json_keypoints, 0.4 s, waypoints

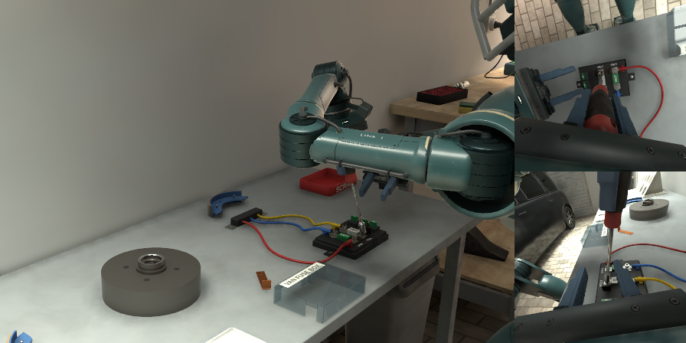R 384 -59 117, -14 95 -29, 99 15 0, 42. L 416 9 192, -23 -12 -96, 41 89 -21, 33. Base. Camera -286 1294 652, 57 -76 -31, -80 -60 2
{"right": {"points": [400.8, -173.0, 152.2, 353.5, -64.0, 117.2, 414.7, -54.9, 117.3]}, "left": {"points": [444.6, 23.7, 308.0, 427.1, 32.4, 186.7, 405.7, -14.5, 197.9]}, "base": [0.0, 0.0, 0.000]}

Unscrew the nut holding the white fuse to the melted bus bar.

{"right": {"points": [400.0, -170.4, 151.2, 352.7, -61.3, 116.1, 413.9, -52.3, 116.3]}, "left": {"points": [442.8, 22.5, 305.1, 418.7, 16.6, 187.3, 410.6, -1.2, 191.5]}, "base": [0.0, 0.2, 0.000]}
